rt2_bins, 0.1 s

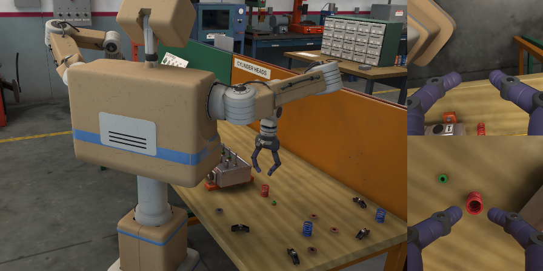R 312 -291 118, -1 1 -100, 17 99 1, 27, tips 0 -22 146, 0 21 146. L 327 377 230, 0 0 -100, 71 70 0, 30, tips 0 23 146, 0 -23 147. Base. Camera -929 -598 750, 85 38 -37, 42 -91 3

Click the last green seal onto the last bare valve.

0 122 118 114 128 128 128 200 128 128 128 128 128 128 128 128 128 128 128 128 194 128 128 128 128 128 128 128 128 128
